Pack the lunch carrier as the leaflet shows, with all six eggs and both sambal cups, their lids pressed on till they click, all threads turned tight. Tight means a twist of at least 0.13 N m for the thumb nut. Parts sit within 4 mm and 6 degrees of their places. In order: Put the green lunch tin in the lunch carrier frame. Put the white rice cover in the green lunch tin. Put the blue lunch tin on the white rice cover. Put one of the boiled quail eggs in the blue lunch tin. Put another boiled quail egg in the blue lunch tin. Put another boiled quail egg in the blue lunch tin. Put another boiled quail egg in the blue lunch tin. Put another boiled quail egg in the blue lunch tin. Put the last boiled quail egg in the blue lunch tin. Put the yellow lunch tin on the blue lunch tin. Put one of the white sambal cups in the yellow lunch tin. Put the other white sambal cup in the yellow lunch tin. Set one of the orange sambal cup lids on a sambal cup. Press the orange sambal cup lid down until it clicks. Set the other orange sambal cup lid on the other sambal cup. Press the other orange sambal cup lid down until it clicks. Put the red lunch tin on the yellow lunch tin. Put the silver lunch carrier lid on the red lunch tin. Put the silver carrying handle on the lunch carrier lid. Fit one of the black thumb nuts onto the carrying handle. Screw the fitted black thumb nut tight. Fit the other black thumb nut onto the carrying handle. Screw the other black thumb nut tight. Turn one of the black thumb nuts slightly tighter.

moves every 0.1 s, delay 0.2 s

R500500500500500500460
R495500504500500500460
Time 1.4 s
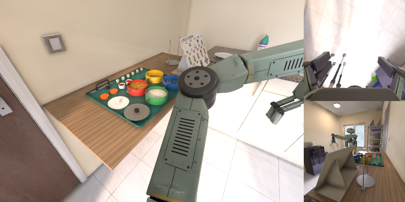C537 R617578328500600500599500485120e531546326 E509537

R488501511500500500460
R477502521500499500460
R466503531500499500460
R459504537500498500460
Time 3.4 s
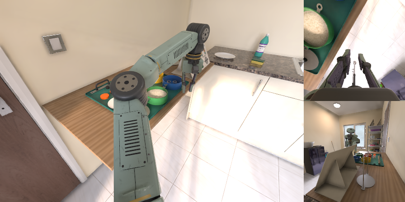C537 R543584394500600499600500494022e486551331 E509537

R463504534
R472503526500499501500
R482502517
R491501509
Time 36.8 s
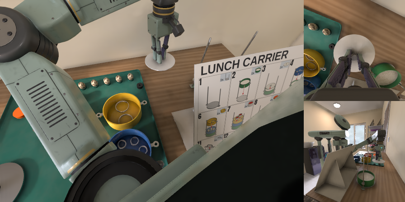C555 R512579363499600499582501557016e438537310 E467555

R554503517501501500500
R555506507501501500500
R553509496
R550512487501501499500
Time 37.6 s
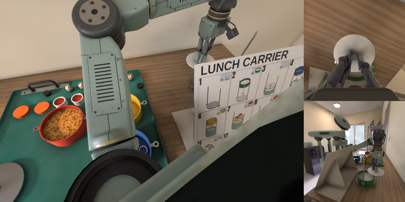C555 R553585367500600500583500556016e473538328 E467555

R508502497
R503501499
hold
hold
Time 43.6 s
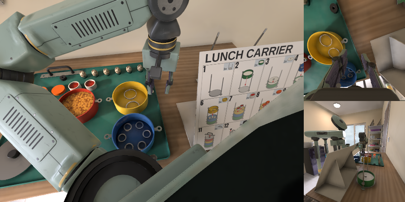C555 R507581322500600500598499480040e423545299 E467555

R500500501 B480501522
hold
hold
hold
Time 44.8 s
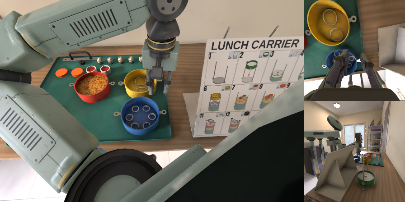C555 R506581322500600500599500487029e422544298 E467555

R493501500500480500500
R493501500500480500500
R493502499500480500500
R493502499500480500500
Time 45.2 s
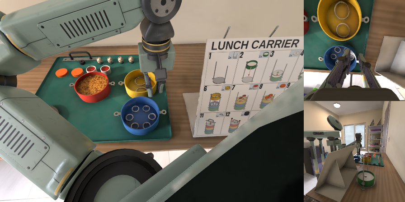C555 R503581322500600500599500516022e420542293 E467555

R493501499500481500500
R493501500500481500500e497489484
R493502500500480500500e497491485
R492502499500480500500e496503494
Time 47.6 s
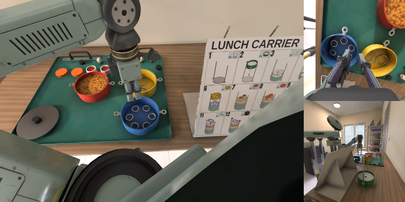C555 R485585320500600500469500595022e412537269 E467555

R494501500500483500500e499500494
R496500500500488501500
R497501500500493501500
R498501500500497500500
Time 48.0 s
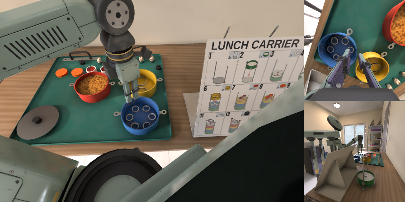C555 R482586320500600500443500582022e411539266 E467555

hold
hold
R501500500500500500500
hold
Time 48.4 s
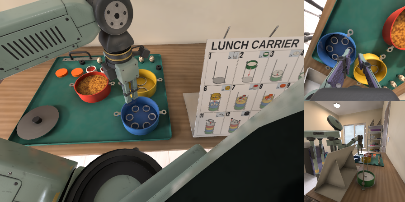C555 R481586320500600500439500579022e411538265 E467555

hold
hold
R500507501
R499515502
R499522502
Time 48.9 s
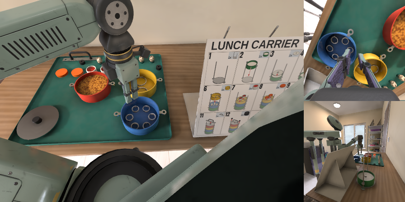C555 R482586320500600500439500579022e411538265 E467555

R500523502
R500518501
R500511500
R500506500
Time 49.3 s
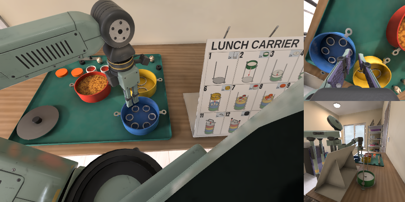C555 R481594321500600500439500579022e410540266 E467555

hold
hold
R500500500501500500478
hold
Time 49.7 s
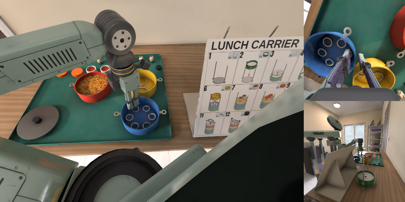C555 R481598321500600500439500579022e409542267 E467555

hold
hold
hold
hold
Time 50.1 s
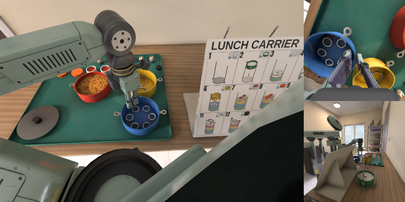C555 R481598321500600501439500579009e409542266 E467555

hold
hold
hold
hold
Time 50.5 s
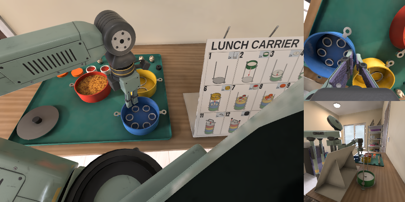C555 R481598321500600501439500579006e409542266 E467555

R500489500
R500478500
R501470500
R503470502
R515475509e508496525
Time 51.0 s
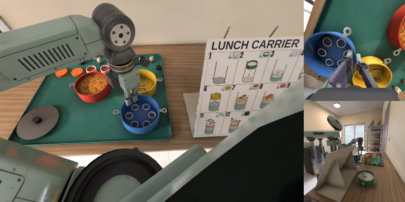C555 R481593321500600501439499579006e410540266 E467555

R528482517499500500500e514497543
R539491525e521497555
R545494529e528498559
R545497527e530498552
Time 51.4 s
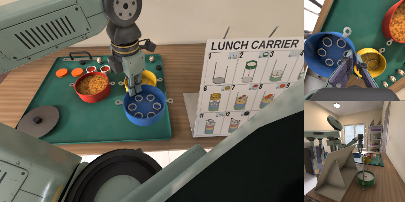C555 R486583323500600501439500579006e414537275 E467555

R541498525e529506549
R530499518e521508536
R519500511
R508500505
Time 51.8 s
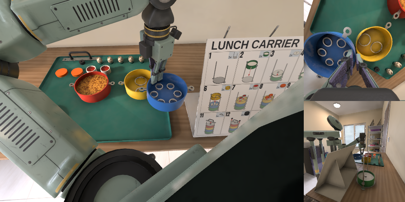C555 R506581336499600500439500579006e426537298 E467555

hold
hold
hold
B503497500
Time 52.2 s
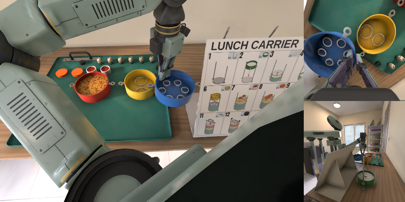C555 R511581339500600500439500579006e430538303 E467555

B511490501
B522480503
B531472504
B535468504
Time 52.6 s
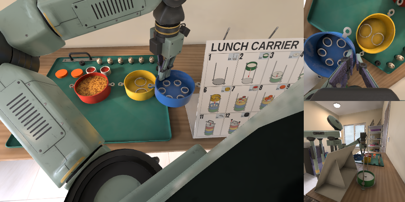C555 R511581339500600501439499579006e430538304 E467555

B534470504
B528475504
B517484502
B506494501
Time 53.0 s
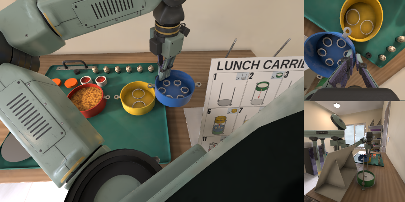C555 R511581339500600500439500579006e430538303 E467555

hold
hold
hold
hold
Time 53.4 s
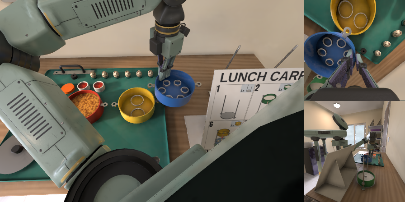C555 R510581339500600500439500579006e429538303 E467555

hold
R505495507
R511489516
R520483526
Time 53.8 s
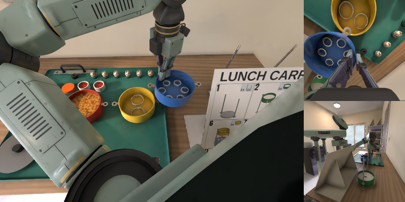C555 R511581339500600500439500579006e430538303 E467555

R527478534500501500500
R532475537
R535474535
R538474533
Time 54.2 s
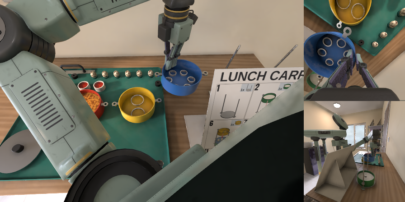C555 R516576347500600500439500579006e440534310 E467555

R539475530501501499500
R542476528
R545477525501501500500
R546478521501501500500
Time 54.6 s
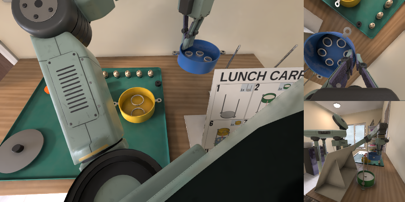C555 R533564363500600499440501580006e459529319 E467555

R548478518
R546480514501501500500
R542484509
R530489505
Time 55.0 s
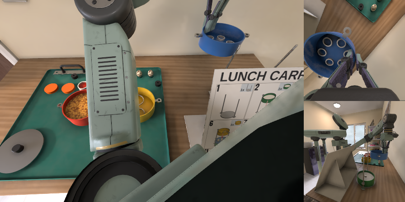C555 R552555372500600499441501581006e484527324 E467555

R519493503
R508497502
R503499501
hold
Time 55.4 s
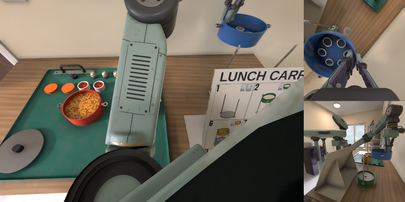C555 R566549375499600500442500581006e502527324 E467555

hold
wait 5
R500500499
hold
hold
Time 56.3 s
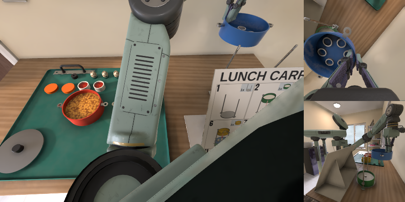C555 R566549375500600500442500581006e503527324 E467555

hold
R503500492
R506500482
R511499469
R514499460
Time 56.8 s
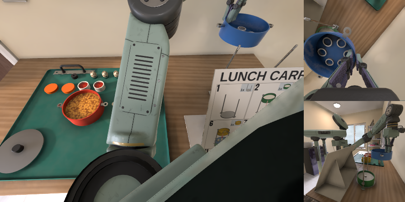C555 R567549375500600500442500581006e502527324 E467555

R515499458
R513499462e495499500
R510500473
R506501485
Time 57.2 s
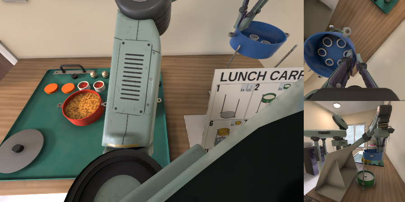C555 R572550359499600501442499581006e498524322 E467555

R502500494
hold
R500499499
hold
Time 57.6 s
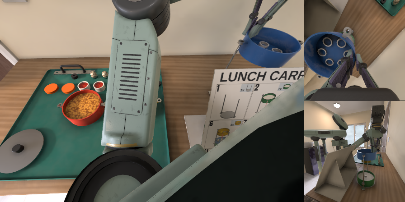C555 R575550351500600500442500581006e497524323 E467555

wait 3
R500501500
R501503501
R501505501
R501506501
R501505500
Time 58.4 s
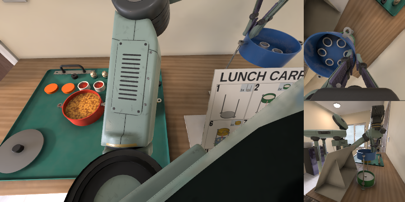C555 R575550351500600500442500581006e497524323 E467555

R501505500
R500505500
R500506500
R500506500
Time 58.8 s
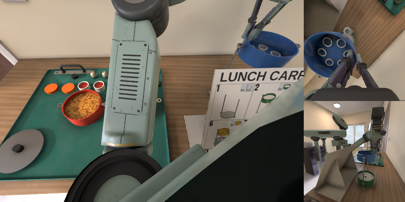C555 R576553351500600500442500581006e497525323 E467555

R500505500
R500504500
hold
hold
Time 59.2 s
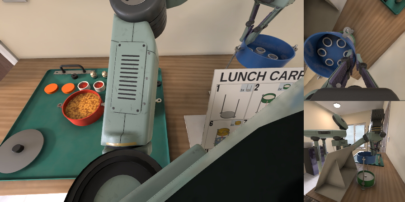C555 R576555351500600500442500581006e496526324 E467555

hold
R500510500
R500522500499501499500
R500534500
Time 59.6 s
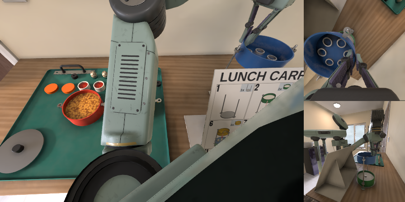C555 R576556351500600500442500581006e496526324 E467555

R500540500
R500542500
R500542500
R500534500
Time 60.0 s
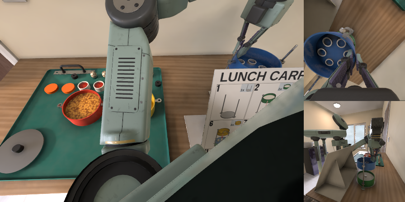C555 R576569351500600500442500582006e492531327 E467555

R500522500
R500514500
R500509500
R500505500
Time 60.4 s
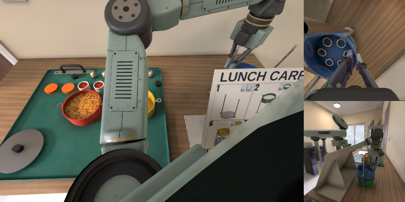C555 R576583351500600499443501582006e489537330 E467555

hold
hold
R500500500500500500514
hold
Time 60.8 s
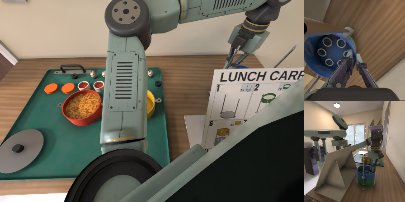C555 R576586351500600499443501582006e488539331 E467555

hold
hold
hold
hold
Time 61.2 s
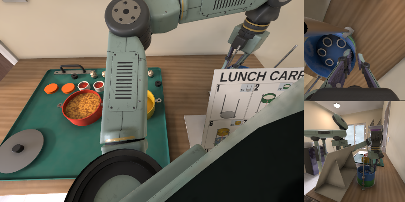C555 R576586351500600499443501582018e488538331 E467555

R500495500
R500486500
R498479503
R493477509
R486482517
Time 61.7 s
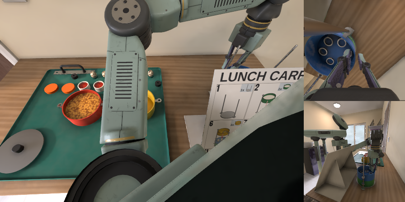C555 R576583351501600499443501582020e489537330 E467555

R480491521
R471500520500500500512
R459506517
R450509511
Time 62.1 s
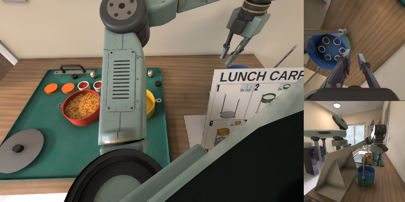C555 R572576356501600499443501582021e487535329 E467555

R445511507
R447510503
R446511502
R447511501e456511486
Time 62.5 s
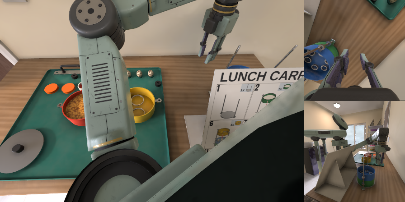C555 R551579362501600500443501582032e470537327 E467555

R446512500
R447511499
R446511499500500501500
R449511499
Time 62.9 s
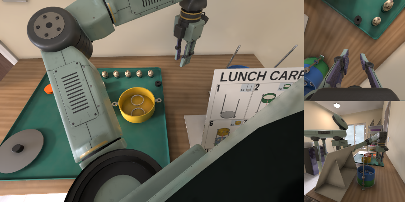C555 R528584363501600500443501582033e450541321 E467555

R452510499
R462508499
R475505499
R486503499
